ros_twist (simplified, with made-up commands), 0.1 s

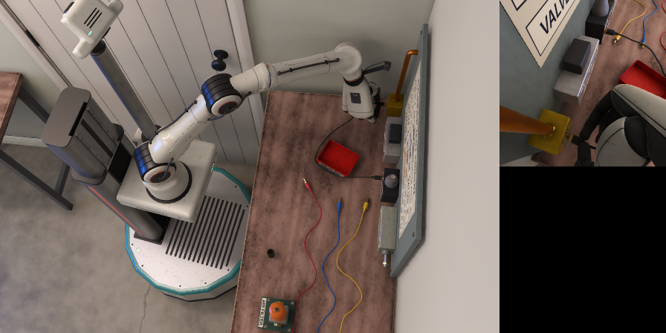R 714 440 76, 34 51 -79, 11 -86 -50, 0, tips 21 53 154, 26 79 156, 9 62 96, -15 58 85, -31 57 77. Base. Camera 727 -517 1739, -21 34 -92, 95 29 -11

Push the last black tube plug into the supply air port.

twist: {linear: {x: -0.032, y: -0.022, z: -0.003}, angular: {x: 0.00, y: 0.00, z: 0.00}}
gripper: {position: 0.001}
thumb: {thumb_x: -0.001, thumb_y: 0.021, thumb_z: 0.000}
index: {index_x: 0.000, index_y: -0.010, index_z: 0.000}
middle: {middle_x: 0.002, middle_y: 0.000, middle_z: -0.015}
ring: {ring_x: 0.000, ring_y: 0.000, ring_z: 0.000}
little: {little_x: 0.004, little_y: 0.001, little_z: -0.010}
cmd_vel: {linear: {x: 0.000, y: 0.000}, angular: {z: 0.00}}
